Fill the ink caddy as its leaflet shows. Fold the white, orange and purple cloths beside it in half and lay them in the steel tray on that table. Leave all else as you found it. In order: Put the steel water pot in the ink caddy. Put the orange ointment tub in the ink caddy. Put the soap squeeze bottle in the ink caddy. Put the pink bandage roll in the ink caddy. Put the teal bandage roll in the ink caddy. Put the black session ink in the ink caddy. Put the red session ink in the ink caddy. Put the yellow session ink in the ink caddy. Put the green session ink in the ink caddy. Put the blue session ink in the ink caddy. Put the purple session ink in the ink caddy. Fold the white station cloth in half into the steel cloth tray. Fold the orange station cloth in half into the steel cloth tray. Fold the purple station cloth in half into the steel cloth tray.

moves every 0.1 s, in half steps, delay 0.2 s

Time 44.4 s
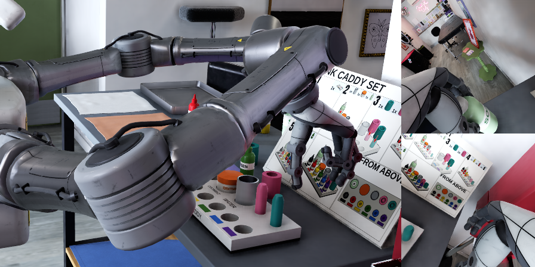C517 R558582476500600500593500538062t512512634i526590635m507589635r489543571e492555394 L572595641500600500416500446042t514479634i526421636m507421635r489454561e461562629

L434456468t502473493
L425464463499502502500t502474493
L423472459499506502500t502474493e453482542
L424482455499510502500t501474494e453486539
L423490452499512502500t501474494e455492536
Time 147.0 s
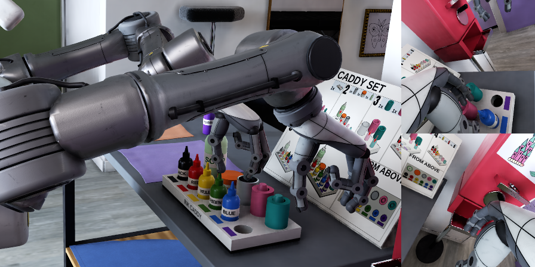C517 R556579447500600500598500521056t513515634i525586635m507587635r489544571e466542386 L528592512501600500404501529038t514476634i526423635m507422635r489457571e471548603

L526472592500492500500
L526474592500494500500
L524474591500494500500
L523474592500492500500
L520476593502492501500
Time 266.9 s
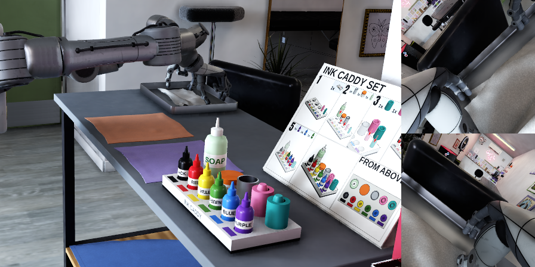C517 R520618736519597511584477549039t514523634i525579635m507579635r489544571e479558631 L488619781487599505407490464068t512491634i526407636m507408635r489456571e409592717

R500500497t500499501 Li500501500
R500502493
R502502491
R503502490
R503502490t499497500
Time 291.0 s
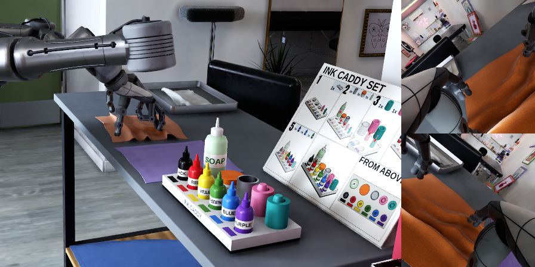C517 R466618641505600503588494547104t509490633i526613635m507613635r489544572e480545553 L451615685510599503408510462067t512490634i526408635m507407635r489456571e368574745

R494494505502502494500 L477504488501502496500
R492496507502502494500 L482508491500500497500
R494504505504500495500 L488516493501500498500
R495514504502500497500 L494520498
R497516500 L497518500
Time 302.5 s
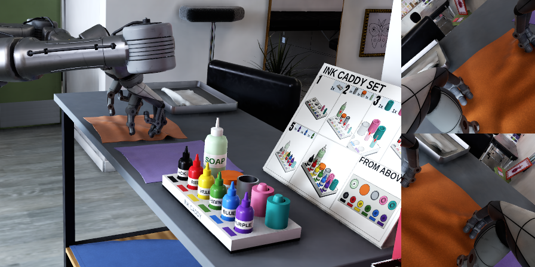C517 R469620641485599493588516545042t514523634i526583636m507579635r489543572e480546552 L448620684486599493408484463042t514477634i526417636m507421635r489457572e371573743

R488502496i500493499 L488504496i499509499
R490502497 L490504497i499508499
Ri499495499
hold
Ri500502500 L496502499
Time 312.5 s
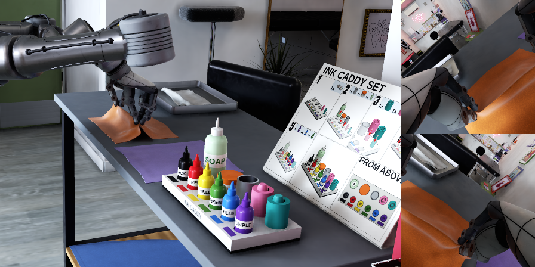C517 R468610641504600502589496546000t517540635i527552635m509553636r489547560e478541550 L448609683504600501408504461000t517459635i526447636m506449636r489453560e369570745

R500464500501498498500t503524491 L499466502501500498500t502478492
R500466500501498498500t503524491 L499466502t502478492
R502466501t503524491 L500466500500500497500t502478492
R502466501500498497500t503524491 L502466501t502478491
R500466503t503524491 L500466503501500498500t502478491
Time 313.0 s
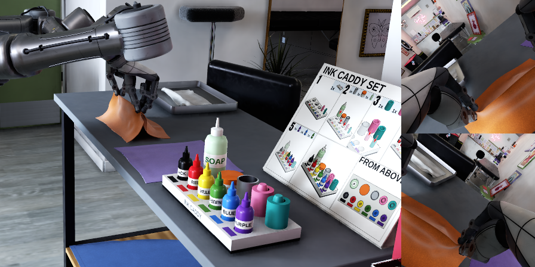C517 R469602641505600503588494547000t517540635i527552635m509553636r489547560e477537548 L448602683506600502408506461000t517459635i526447636m506449636r489453560e369565745

R500466503501498498500t503524491 L500466503501500498500t502478491
R502466501t503524491 L502466504t502478491
R503466502501500498500t503524491 L502466504501500498500t502478492
R505466504t503524491 L504466505t502478492
R504466505501500498500t503524491 L504466505501500498500t502478492
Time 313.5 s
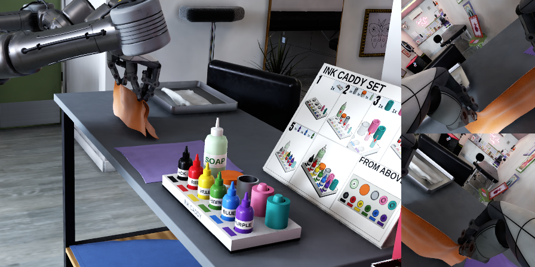C517 R470593641506600504588493548000t517540635i527552635m509553636r489547560e475533546 L449593684507600502408507461000t517459635i526447636m506449636r489453560e370559744

R502468504t503524491 L504468505t502478491
R500474503t503524491 L503474502500500497500t502478491
R502482501500500497500t503524491 L500484500t502478491
Rt503524491 L497492500t502478491
Rt503524491 Lt502478491
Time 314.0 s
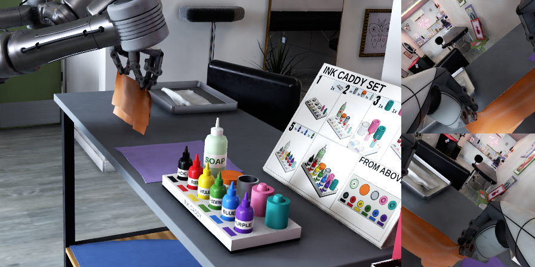C517 R471586642507600504588492548000t517540635i527552635m509553636r489547560e474531546 L451586685508600503408509461000t517459635i526447636m506449636r489453560e370555744

Rt503524491 Lt502478492
Rt503524491 Lt502478492
Rt503524491 Lt502478492
Rt503524491 Lt502478491
R496498499t503524491 Lt502478491
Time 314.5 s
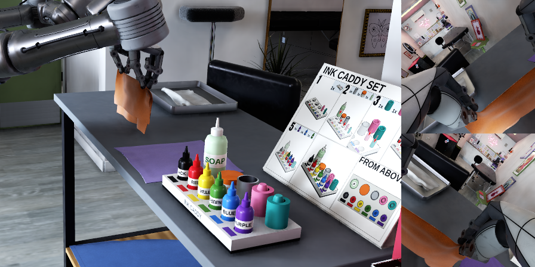C517 R471586642508600504588491548000t517540635i527552635m509553636r489547560e474531546 L451586685508600503408509461000t517459635i526447636m506449636r489453560e370555744

Rt503524491 Lt502478491
Rt503524491 Lt502478491
Rt503524491 Lt502478492
Rt503524491 Lt502478492
Rt503524491 Lt502478491
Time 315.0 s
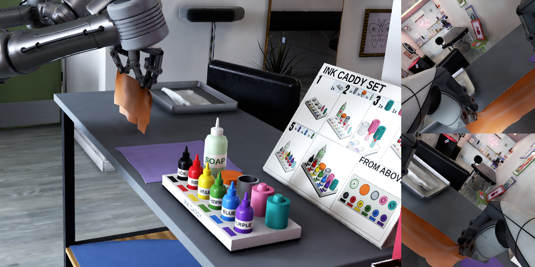C517 R471586642508600504588491548000t517540635i527552635m509553636r489547560e474531546 L451586685508600503408509461000t517459635i526447635m506449636r489453560e370555744

Rt503524491 Lt502478491
Rt503524491 Lt502478491
Rt503524491 Lt502478492
Rt503524491 Lt502478492
Rt503524491 Lt502478491
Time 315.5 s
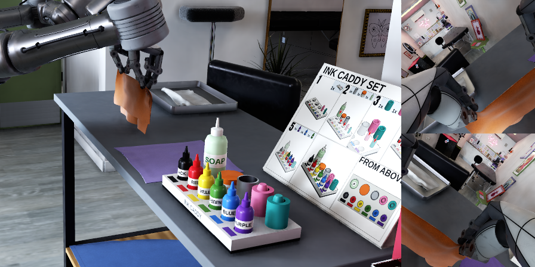C517 R471586642508600504588491548000t517540635i527552635m509553636r489547560e474531546 L451586685508600503408509461000t517459635i526447635m506449636r489453560e370555744

Rt503524491 Lt502478491
Rt503524491 Lt502478491
Rt503524491 Lt502478491
Rt503524491 Lt502478492
Rt503524491 Lt502478492
Rt503524491 Lt502478492
Rt503524491 Lt502478491
Rt503524491 Lt502478491
Rt503524491 Lt502478491 B503500500
Rt503524491 Lt502478491 B512500500
Rt503524491 Lt502478491 B524500500
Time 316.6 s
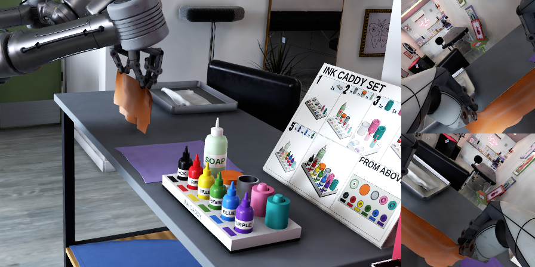C517 R471586642508600504588491548000t517540635i527552635m509553636r489547560e474531546 L451586685508600503408509461000t517459635i526447636m506449636r489453560e370555744

Rt503524491 Lt502478492 B531500500
Rt503524491 Lt502478492 B529500500
Rt503524491 Lt502478492 B518500500
Rt503524491 Lt502478491
Rt503524491 Lt502478491
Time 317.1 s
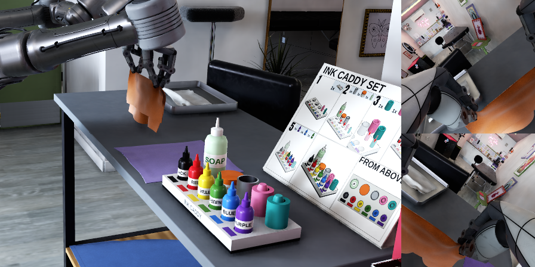C517 R481586650507600504588492548000t517540635i527552635m509553636r489547560e483531553 L460587692508600502408508461000t517459635i526447635m506449636r489453560e379555751

Rt503524491 Lt502478491
Rt503524491 Lt502478491
Rt503524491 Lt502478491
Rt503524491 Lt502478492
Rt503524491 Lt502478492
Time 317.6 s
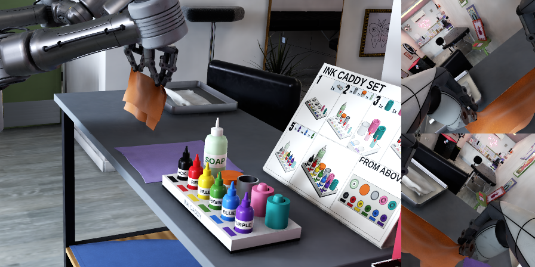C517 R481585650508600504588491548000t517540635i527552635m509553636r489547560e484531554 L460585692509600503408509461000t517459635i526447635m506449636r489453560e380555752

Rt503524491 Lt502478492
Rt503524491 L497498500t502478491
Rt503524491 Lt502478491
Rt503524491 Lt502478491
Rt503524491 L496498499t502478491
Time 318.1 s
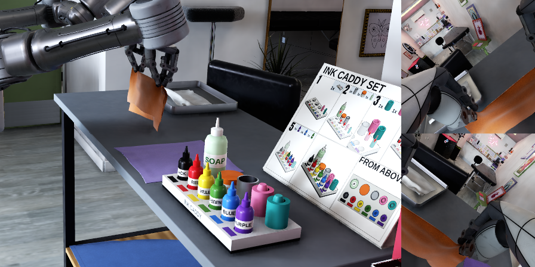C517 R481585650508600504588491548000t517540635i527552635m509553636r489547560e484531554 L461586692509600503408509461000t517459635i526447636m506449636r489453560e380555752

Rt503524491 Lt502478491
R498496503t503524491 L498496503t502478492
R499496512t503524491 L499496512t502478492
R499494524501500498500t503524491 L501494526501500498500t502478492
R501492538t503524491 L501492538t502478491
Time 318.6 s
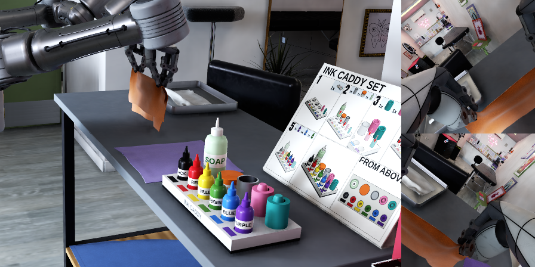C517 R481585650508600504588491548000t517540635i527552635m509553636r489547560e485531554 L461586693508600503408509461000t517459635i526447635m506449636r489453560e380555752

R502488547501500496500t503524491 L502490547501500496500t502478491
R503488550t503524491 L503488552501500496500t502478491
R501488551502500497500t503524491 L502488554502500497500t502478491
R503488552504500495500t503524491 L503488552502500497500t502478491
R504488551t503524491 L503490552502500497500t502478492
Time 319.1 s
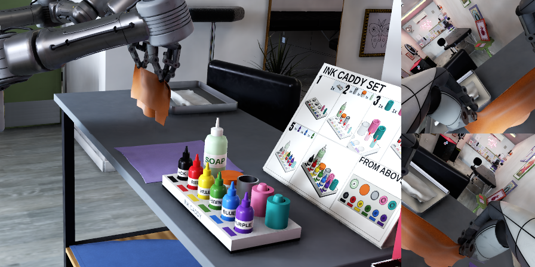C517 R482584660510599504587489548000t517540635i527552635m509553636r489547560e487531564 L462584702510599503408511461000t517459635i526447635m506449636r489453560e374555756

R503488552502500497500t503524491 L505488554501500496500t502478492
R503488552502500497500t503524491 L505488554501500496500t502478491
R503488552504500495500t503524491 L503488552502500497500t502478491
R504488551t503524491 L503490552504500495500t502478491
R504490551502500497500t503524491 L504488551t502478491
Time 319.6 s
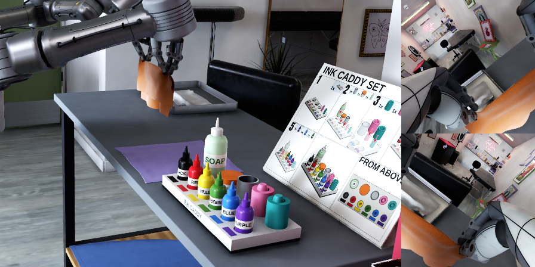C517 R484581675512599506587486547000t517540635i527552635m509553636r489547560e488530580 L464581718513599505409514462000t517459635i526447635m506449636r489453560e365556760

R506490552504498495500t503524491 L506490552501500496500t502478491e476496509
R509492552504498495500t503524491 L509492552501500496500t502478491e480496507
R510494550504500495500t503524491 L510492553504500495500t502478491e481508508
R513496550504500495500t503524491 L511496551504500495500t502478492e489512504
R515496549504500495500t503524491 L514498551502500494500t502478492e489510504
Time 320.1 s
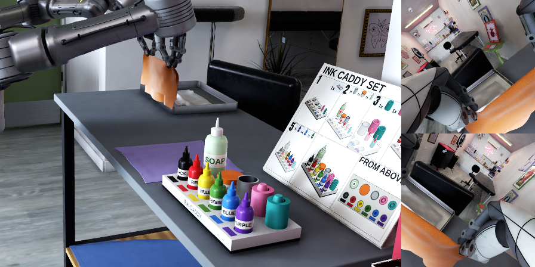C517 R486579689515599508586483547000t517540635i527552635m509553636r489547560e487530592 L466579732516598506409517462000t517460635i526447635m506449635r489453560e359556762

R517498548504500495500t503524491 L515498549502500494500t502478491
R515498549505500494500t503524491 L515498549502500494500t502478491
R515498549505500494500t503524491 L515498549502500494500t502478491
R517498548t503524491 L515498549502500494500t502478491
R517498548504500495500t503524491 L515498549504500495500t502478491
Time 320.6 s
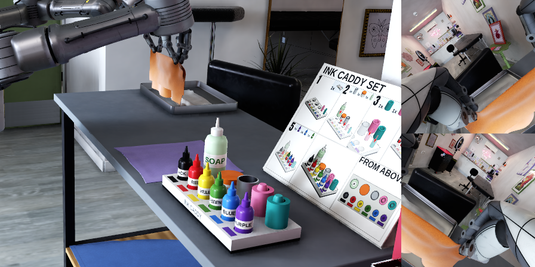C517 R490579701519598510586479547000t517540635i527552635m509553636r489547560e486531601 L470579744520598508410521462000t517460635i526447635m506449635r489453560e356557763

R517498548505500494500t503524491 L515498549504500495500t502478491
R515498549505500494500t503524491 L515498549502500494500t502478492
R518500549502500494500t503524491 L517498548503500492500t502478492
R521500546502498494500t503524491 L519498547t502478492
R526500542505498494500t503524491 L526500542504500495500t502478491
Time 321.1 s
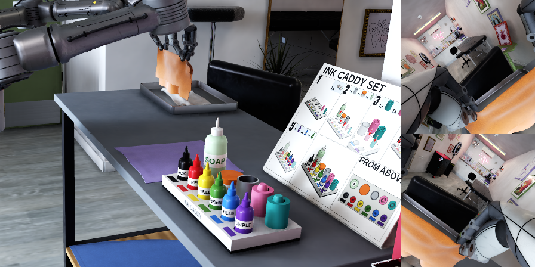C517 R495579716523597512585474546000t517540635i527552635m509553636r489547560e482533614 L475579759524597510411526463000t517460635i526447635m506449635r489453560e355560764

R535500537505500494500t503524491 L532500537503500492500t502478491
R540502530505500494500t503524491 L539502532503500492500t502478491
R544502525505500494500t503524491 L542504527502500494500t502478491e535506487
R546504522505500494500t503524491 L545502524504498495500t502478491
R547504521504500495500t503524491 L546500522505500494500t502478492
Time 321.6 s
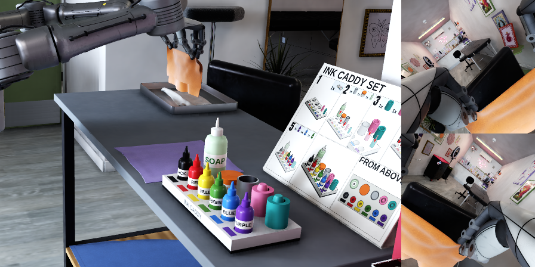C517 R502579726527595514584470546000t517540635i527552635m509553636r489547560e480535620 L482579769528595511412531464000t517460635i526447635m506449635r489453560e359561762

R547502521505500494500t503524491 L546500522503500492500t502478492
R547502521505500494500t503524491 L546504522503500492500t502478492
R546502522505498494500t503524491 L546502522503500492500t502478491
R548504523505498494500t503524491 L546502522503500492500t502478491
R547506521505500494500t503524491 L544504521503498492500t502478491
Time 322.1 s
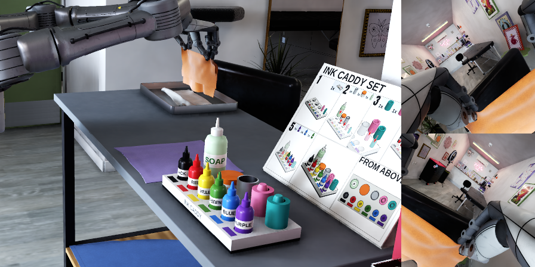C517 R515580733531594516582465545000t517540635i527552635m509553636r489547560e479539625 L494581776533594513413535464000t517460635i526447635m506449635r489453560e369563758

R544510521505500494500t503524491 L543510520505498494500t502478492
R536518515t503524491 L535516517504500495500t502478492
R520526507t503524491 L521524508t502478492
R507526500t503524491 L506526502t502478491
R500520497t503524491 L500520497t502478491
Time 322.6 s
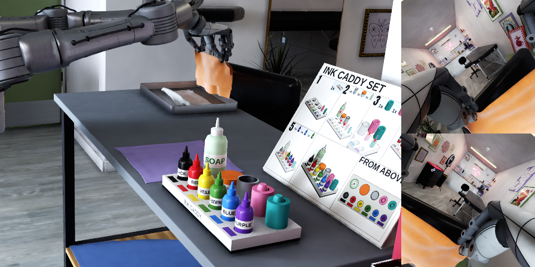C517 R527584740535592519580460544000t517540635i527552635m509553636r489547560e476544631 L507584783537592515415540465000t517460635i526447635m506449635r489453560e380566752

R498512496501500498500t503524491 L498510496t502478491
Rt503524491 Lt502478491e504498495
R500500497t503524491 Lt502478492
Rt503524491 Lt502478492
Rt503524491 Lt502478492
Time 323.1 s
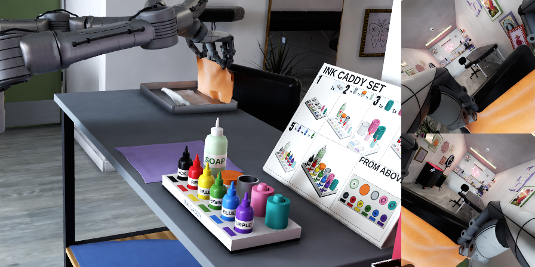C517 R528588740536591519580459544000t517540635i527552635m509553636r489547560e476546631 L507588783537591515416541465000t517460635i526447635m506449635r489453560e380567752

Rt503524491 Lt502478491
Rt503524491 Lt502478491
R499496494t503524491 L498496496t502478491
Rt503524491 Lt502478491
R501496496t503524491 Lt502478492
